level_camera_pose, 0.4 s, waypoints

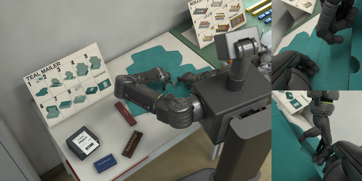R 195 1353 1176, -31 93 20, -79 -37 50, 17, tips 15 19 88, 14 61 92, 5 36 63, -9 34 55, -18 33 50. L 107 1377 1206, -1 100 1, -37 0 -93, 56, tips 10 -6 104, 17 -75 105, 3 -75 105, -10 -75 102, -24 -76 91. Base. Camera 1391, -4 76 65, 100 5 0
R549838544469593520421463550017t500500500i500500500m500500500r500500500l500500500 L527844551499600501463500407056t500500500i500500500m500500500r500500500l500500500 B500500500

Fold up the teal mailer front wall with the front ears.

R550834538465593512413463531017t497500503m500500499l501500499 L526847552500600500463500407055t502500501i500501500m501501501
